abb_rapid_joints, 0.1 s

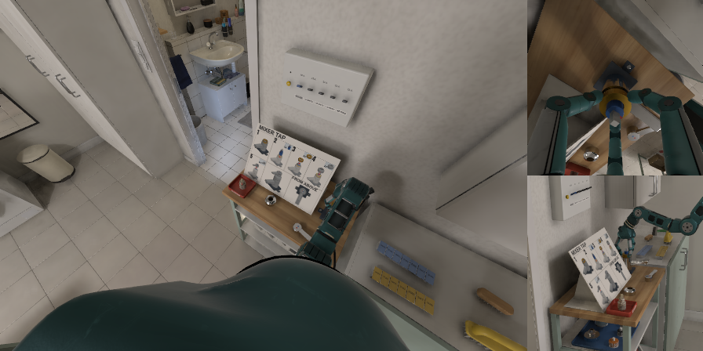R joints 15 25 83 7 -69 170, 572 -121 984, 0 0 -100, -100 9 0, 43, tips 0 -29 152, 25 15 151, -26 15 152. Torso joints 825. Base. Camera 99 29 1712, 55 23 -80, 39 -92 0
MoveAbsJ [15.2,25.3,83.1,6.9,-69.0,169.9], vmax, fine, tool0;
g_MoveTo 42.9;
Set_thumb [0.0,-29.4,151.8];
Set_index [25.5,14.7,151.2];
Set_middle [-26.3,15.2,151.6];
Set_torso [825.0];
Set_base [0.0,0.0,0.0];

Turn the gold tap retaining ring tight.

MoveAbsJ [15.7,25.5,82.9,9.1,-69.5,166.7], vmax, fine, tool0;
g_MoveTo 29.3;
Set_thumb [0.0,-28.4,151.4];
Set_index [24.5,13.7,150.7];
Set_middle [-25.4,14.2,151.2];
Set_base [0.1,0.0,0.0];
